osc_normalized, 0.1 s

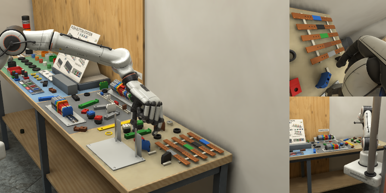R 468 -624 868, -27 -4 -96, 14 -99 0, 41, tips 21 24 177, 22 109 178, 9 62 106, -14 57 94, -30 56 85. Base. Camera -709 -1437 1532, 77 53 -34, 57 -82 0

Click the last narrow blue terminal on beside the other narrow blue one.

[-0.009, -0.005, -0.032, 0.000, 0.000, 0.000, 0.41, 0.000, 0.000, 0.000, 0.000, 0.000, 0.000, 0.000, 0.000, 0.000, 0.000, 0.000, 0.000, 0.000, 0.000, 0.000, 0.000, 0.000, 0.000]
